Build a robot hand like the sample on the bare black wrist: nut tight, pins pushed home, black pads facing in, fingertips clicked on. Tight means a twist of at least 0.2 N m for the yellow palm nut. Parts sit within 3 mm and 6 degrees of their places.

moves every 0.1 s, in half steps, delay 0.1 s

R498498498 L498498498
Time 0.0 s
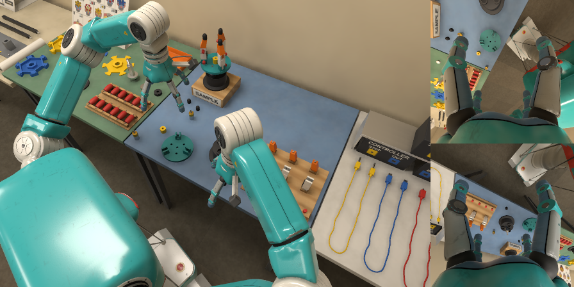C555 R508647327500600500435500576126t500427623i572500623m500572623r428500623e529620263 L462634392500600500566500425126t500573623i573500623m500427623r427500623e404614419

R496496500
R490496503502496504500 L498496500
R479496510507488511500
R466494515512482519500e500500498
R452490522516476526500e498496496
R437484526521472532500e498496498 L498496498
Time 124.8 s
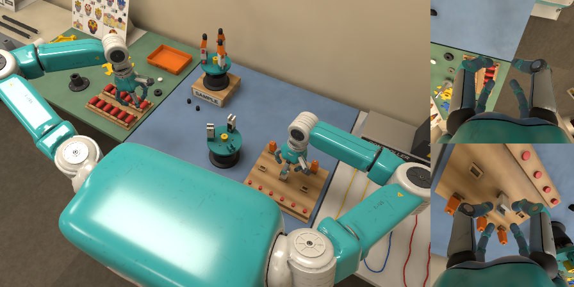C555 R559706373500600500416500554045t500471624i530500623m500529623r471500623e608643321 L423674425500600501548501412044t500529623i529500623m500471623r471500623e360612390

hold
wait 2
R498510498 Le498510498
R496526498
R496540498
R498546500t500505500i496500500m500496500r504500500
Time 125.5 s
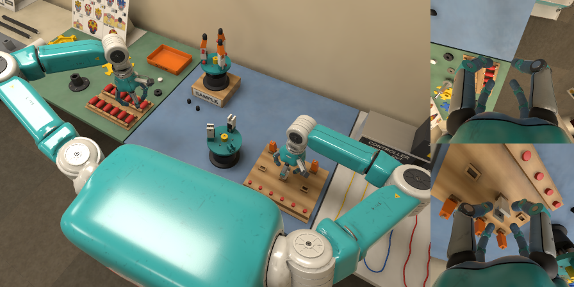C555 R558709373500600500415500553045t500471624i530500623m500529623r471500623e608646321 L423674425500600501548501412044t500529623i529500623m500471623r471500623e360614390

R498542498t500512500i489500500m500488500r512500500
R500528498i489500500
R500512498t500506500i493500500m500495500r506500500
Rt500503500i495500500m500495500r504500500
Rt500507497i492500497m500491496r509500496
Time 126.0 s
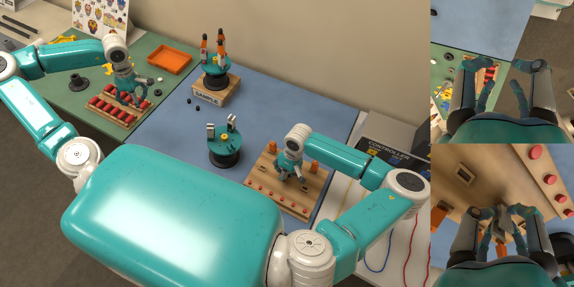C555 R558718373500600500416500553025t500481624i520500623m500520623r481500623e607651321 L423674425500600501548501412044t500529623i529500623m500471623r471500623e360613390

Rt500513493i484500492m500482491r518500491
Rt500514492i484500491m500481490r517500490
Rt500511495i489500494m500485493r512500494
Rt500510495i490500495m500486493r511500495
Rm500485493
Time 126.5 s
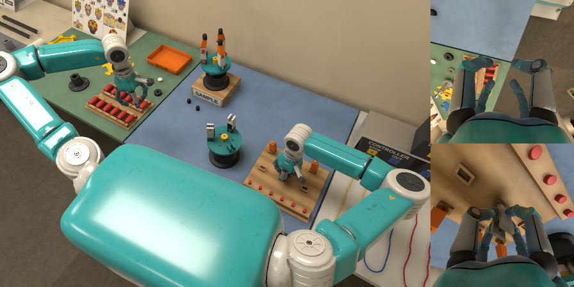C555 R558718372500600500415500553022t500483623i516500622m500518623r485500622e607651321 L423674425500600501548501412044t500529623i529500623m500471623r471500623e360613390

R498494500
R498480500r511500494
R498462500
R494438499500502500500
R486422503500506500500
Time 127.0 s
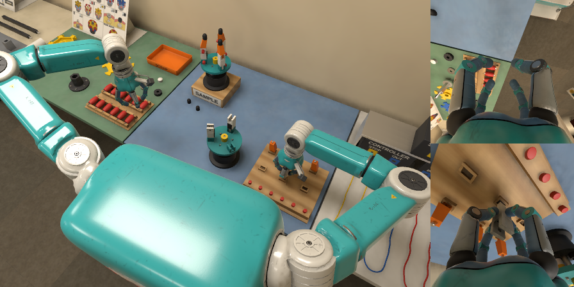C555 R558713373500600500416500554022t500483623i516500622m500518623r484500622e607649321 L423674425500600501548501412044t500529623i529500623m500471623r471500623e360613390

R467418509500510500500
R448420517500516500500
R425430525500524500500
R409442531500528500500e441472573
R400450535500530500500e428472576
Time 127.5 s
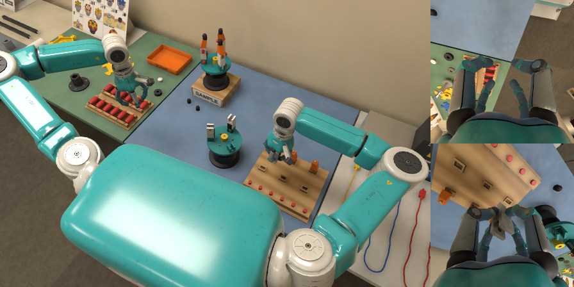C555 R544693378500600500425500566022t500483623i516500622m500518623r484500622e602640330 L423674425500600501548501412044t500529623i529500623m500471623r471500623e360613390

R398452534500532500500
R398452533500532500500
R401458531500530500500
R411468530500528502500
R427484523500524502500
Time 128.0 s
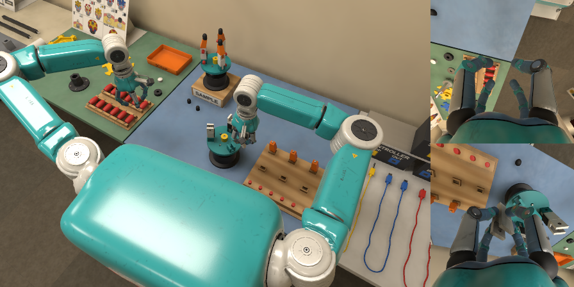C555 R517682388500600500447500585022t500483623i516500622m500518623r484500622e580633349 L423674425500600501548501412044t500529623i529500623m500471623r471500623e360613390

R459506512
R485518505502504500500
R498514500
hold
hold
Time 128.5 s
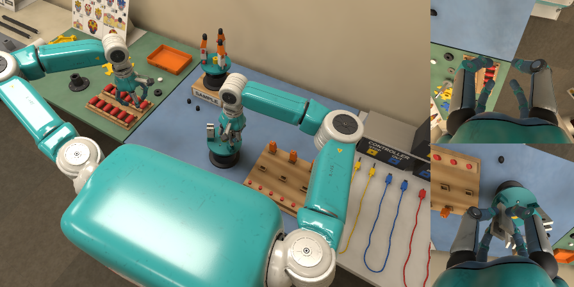C555 R510684391500600500455500589022t500483623i516500622m500518623r484500622e571634354 L423674425500600501548501412044t500529623i529500623m500471623r471500623e360613390

hold
hold
Rt500511494m500484492r511500495
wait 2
R500498498t500512494m500483491r512500494
R502500498i488500494r513500494
R502504498500502502500m500482491
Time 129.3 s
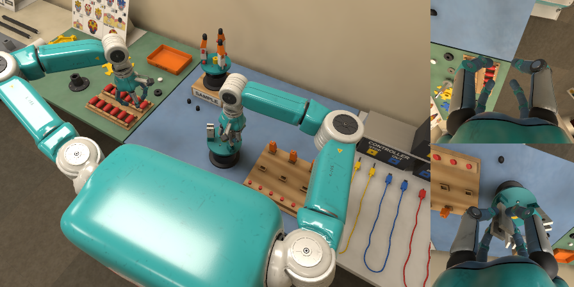C555 R510684390500600500455499589021t500483623i516500622m500518623r484500622e572634353 L423674425500600501548501412044t500529623i529500623m500471623r471500623e360613390

R500508498
R498510500500500500500
R498512500
R500520498
R500528498
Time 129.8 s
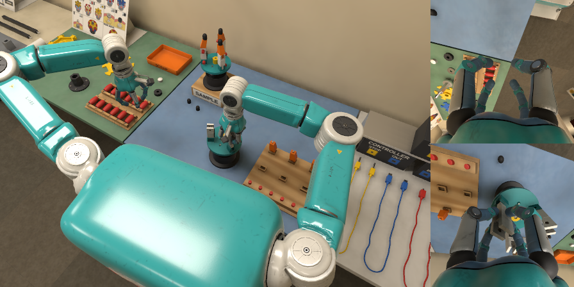C555 R510687391499600500455499589021t500483623i516500622m500518623r484500622e572636353 L423674425500600501548501412044t500529623i529500623m500471623r471500623e360613390

R500522498
R500510498
R500502498
hold
hold
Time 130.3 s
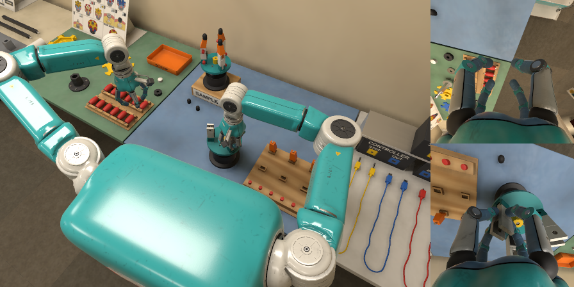C555 R510693390499600500455499589021t500483623i516500621m500518623r484500622e572639353 L423674425500600501548501412044t500529623i529500623m500471623r471500623e360613390

Rt500506497i494500497m500491496r506500497
Rt500501500i499500500m500499500r501500500
R500496500t500498500i501500500m500501500r499500500
Rt500497500i503500500m500503500r497500500
R498488500t500496500i504500500m500504500r496500500
R498478498t500492500i509500500m500508500r491500500
R498464498t500491500i510500501m500508500r490500501
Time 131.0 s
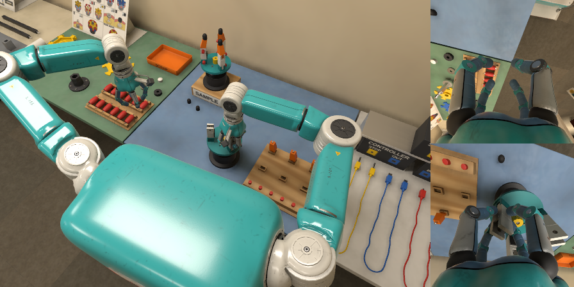C555 R510692391499600500455499589028t500480623i519500622m500521623r482500622e572639353 L423674425500600501548501412044t500529623i529500623m500471623r471500623e360613390

R498454498r491500501e498468500
R500450500i505500501
R502450500m500502500
R512440503500496500500
R527430507500488500500
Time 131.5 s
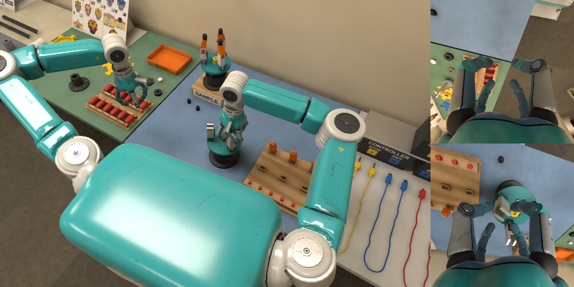C555 R510681391499600500455499589044t500471623i528500623m500529623r471500623e572632353 L423674425500600501548501412044t500529623i529500623m500471623r471500623e360613390

R559456518500476500500i501500500
R590494529500466498500
R605524532500462498500
R605540534500462500500
R599550532500462500500
